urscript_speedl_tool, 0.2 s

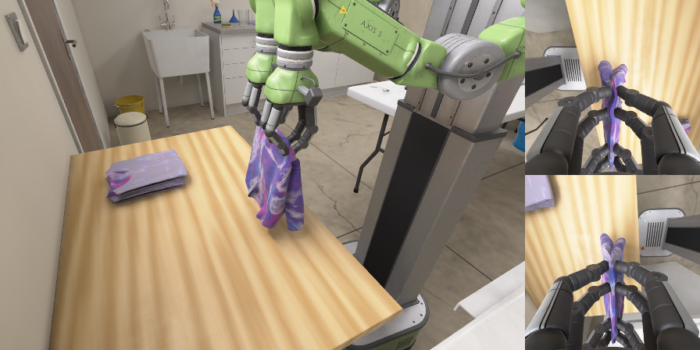R 13 270 613, -3 100 -1, 95 3 32, 3, tips 19 -10 144, 18 8 144, -18 9 144, -18 -9 144. L 52 270 500, -2 100 -1, -95 -2 -31, 2, tips 19 11 144, 18 -7 143, -18 -8 144, -18 9 144. Base. Camera 518, 1 57 82, 100 -1 0

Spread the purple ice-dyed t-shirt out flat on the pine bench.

speedl(in_tool([0.011, 0.085, -0.003, 0.12, -0.01, -0.10]), a=5) # right
rq_move(255) # right
set_thumb([0.000, 0.000, 0.000]) # right
set_index([0.000, 0.000, 0.000]) # right
set_middle([0.000, 0.000, 0.000]) # right
set_ring([0.000, 0.000, 0.000]) # right
speedl(in_tool([-0.013, -0.094, 0.001, -0.16, -0.01, -0.10]), a=5) # left
rq_move(255) # left
set_thumb([0.000, 0.000, 0.000]) # left
set_index([0.000, 0.000, 0.000]) # left
set_middle([0.000, 0.000, 0.000]) # left
set_ring([0.000, 0.000, 0.000]) # left
set_base([0.000, 0.000, 0.00])
